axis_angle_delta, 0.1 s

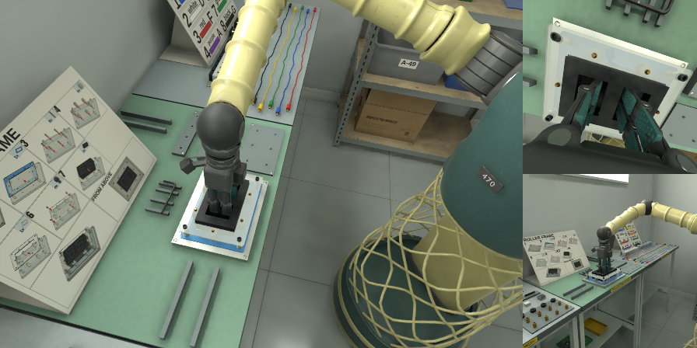R 732 -202 916, 0 0 -100, -54 -84 0, 36. Base. Camera 843 234 1568, -26 -57 -77, -94 34 6

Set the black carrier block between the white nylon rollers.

position: -0.1 -0.1 1.4
base: 0.0 0.0 0.0
